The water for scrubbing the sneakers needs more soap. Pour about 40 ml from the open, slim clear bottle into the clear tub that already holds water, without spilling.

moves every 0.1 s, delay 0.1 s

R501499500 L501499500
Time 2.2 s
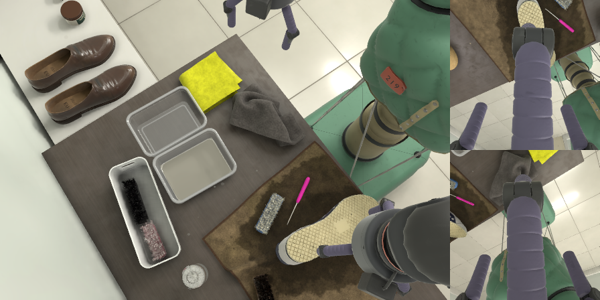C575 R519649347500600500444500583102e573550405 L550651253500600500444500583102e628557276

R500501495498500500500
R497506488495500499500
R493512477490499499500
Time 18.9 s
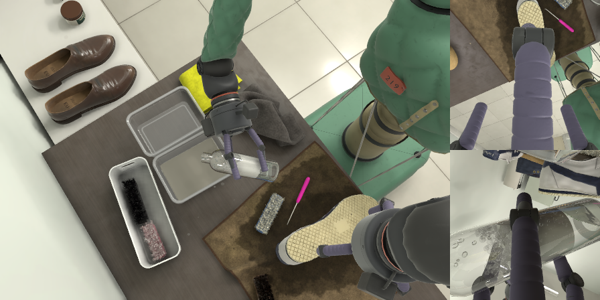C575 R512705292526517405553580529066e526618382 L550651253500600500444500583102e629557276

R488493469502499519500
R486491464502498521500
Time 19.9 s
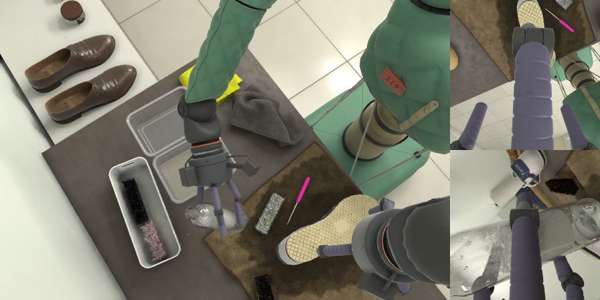C575 R499701262519534408496594534066e530618362 L550651253500600500444500583102e629557276

R486503465499494523500
R487506467499494523500
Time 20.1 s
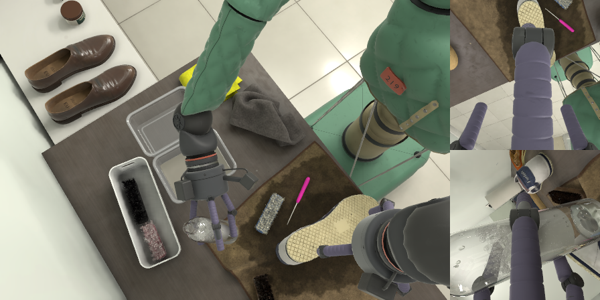C575 R496701256519536409482593533066e531621358 L550651253500600500444500583102e629557276

R487509468498494523500
R487515469498494523500
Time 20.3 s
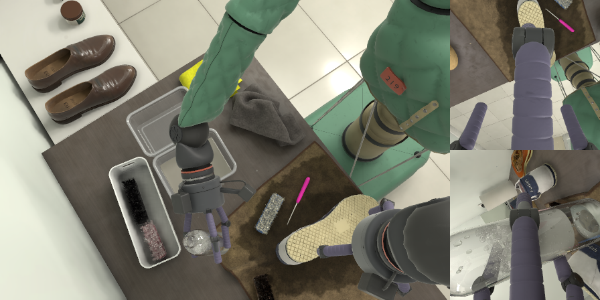C575 R494702251517538409469590532066e531625354 L550651253500600500444500583102e629557276

R487523469497494522500
R489532472498495517500
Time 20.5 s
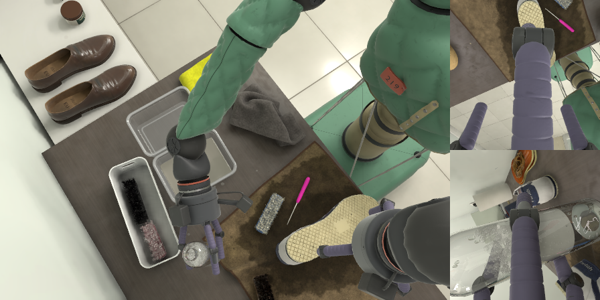C575 R491705245516539409457585530066e532631350 L550651253500600500444500583102e629557276

R491537477498497512500
R495536486
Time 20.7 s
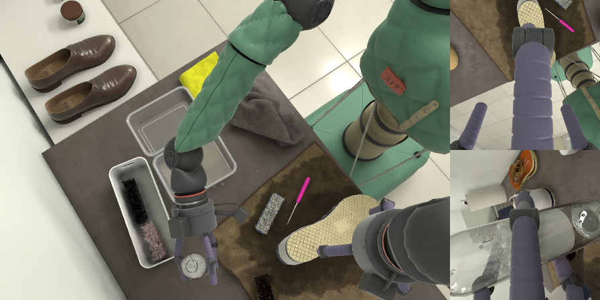C575 R489710240515540410448581527066e534640346 L550651253500600500444500583102e629557276

R498530493
R499521499
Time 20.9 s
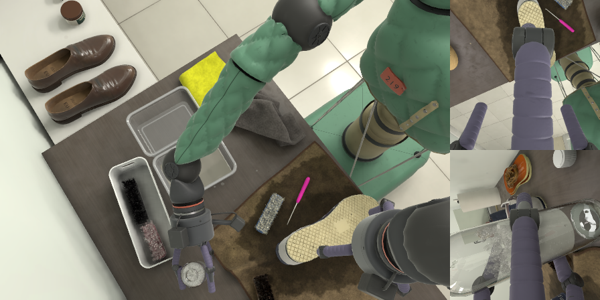C575 R488716238514540409445579526066e535648344 L550651253500600500444500583102e629557276

R500513501500500500500
hold
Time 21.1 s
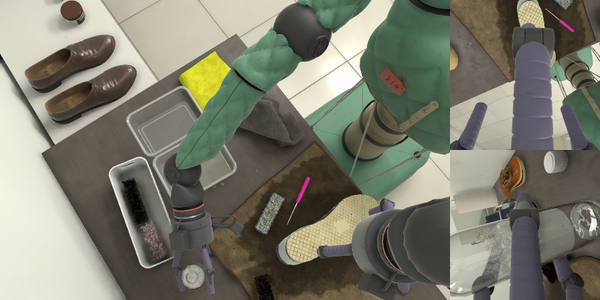C575 R488720237514540409445579526066e536652344 L550651253500600500444500583102e629557276

hold
R502499502
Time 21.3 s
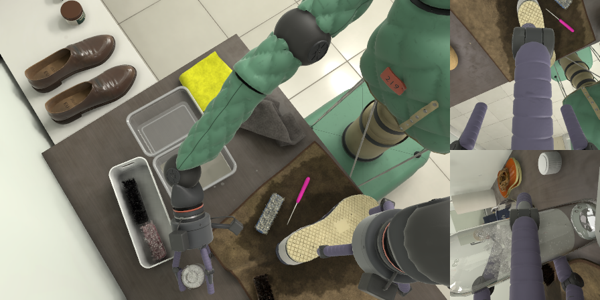C575 R488721237514540409445579526066e536653344 L550651253500600500444500583102e629557276

hold
hold
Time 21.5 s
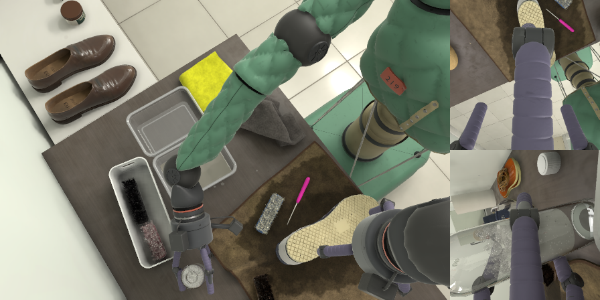C575 R488721237514540409445579526066e536653344 L550651253500600500444500583102e629557276

hold
R504499502499500500536
